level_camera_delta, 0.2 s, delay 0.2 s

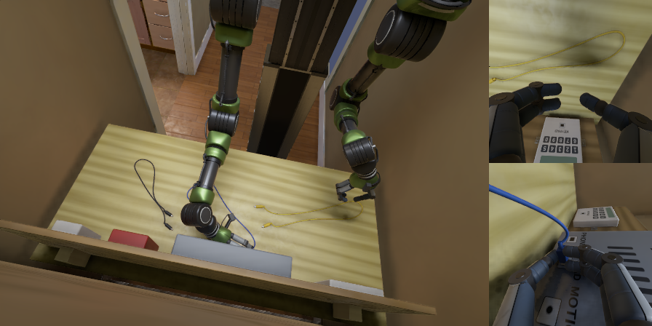R 105 882 150, 87 24 -43, 22 -97 -9, 6, tips 0 -24 149, 12 -2 137, -12 -2 137. L 464 807 328, -4 97 -24, 99 0 -17, 24, tips 0 21 130, 12 -20 131, -12 -20 131. Base. Camera 955, 9 87 49, 100 -10 0

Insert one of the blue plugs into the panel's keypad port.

R499498486499500500494t500521494i500497501m500495502 L500500500500500500501t500500500i500500500m500500500 B500500500
